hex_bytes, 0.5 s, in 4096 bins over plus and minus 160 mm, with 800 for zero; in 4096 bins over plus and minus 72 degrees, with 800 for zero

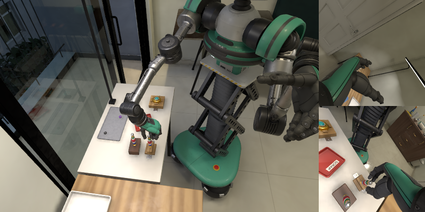R -81 797 572, -21 98 -7, 94 22 25, 20, tips 15 29 125, 24 65 125, 6 64 126, -10 40 66, -21 39 60. L 216 300 282, -93 -6 -36, -33 -31 89, 96, tips 15 12 123, 21 -106 124, 4 -106 125, -13 -107 122, -28 -104 102. Camera 912, -3 72 69, 100 4 0

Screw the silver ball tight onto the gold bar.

80D8047FA8027F37DACFD8008268008017E28008007DA800800800800800800800800800800800800800000800800800800800800800800800800800800800800800
